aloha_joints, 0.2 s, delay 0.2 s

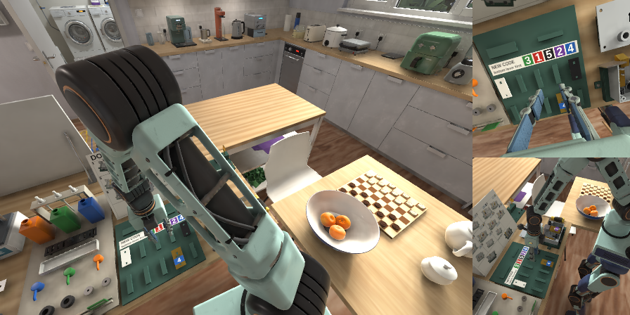R joints -36 37 -2 117 3 28 24, 382 241 96, -1 -1 -100, 12 -99 1, 40. Torso joints 430. Base. Camera -4 104 771, 67 -27 -69, -37 -93 0
[-0.634, 0.640, -0.042, 2.034, 0.056, 0.484, 0.427, 0.29, 0.430, 0.000, 0.000, 0.000]

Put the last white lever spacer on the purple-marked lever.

[-0.793, 0.744, -0.049, 1.803, 0.069, 0.604, 0.581, 0.29, 0.430, 0.000, 0.000, 0.000]
